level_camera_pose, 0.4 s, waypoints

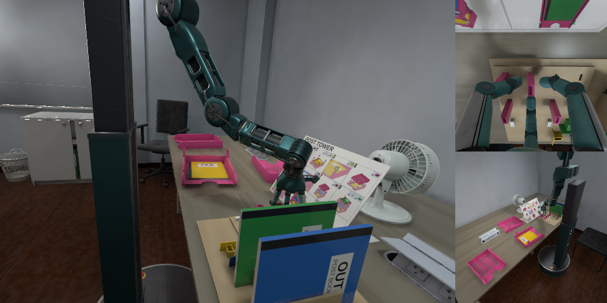R 224 400 697, -1 100 0, -23 0 -97, 36, tips 0 -27 153, 22 13 152, -23 13 153. Base. Camera 1211, 2 27 96, 100 -7 0
R556600424499600500477500403036t500500500i500500500m500500500 B500500500

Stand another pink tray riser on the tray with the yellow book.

R556601424500600500477500403023t500511500i491495500m509495500
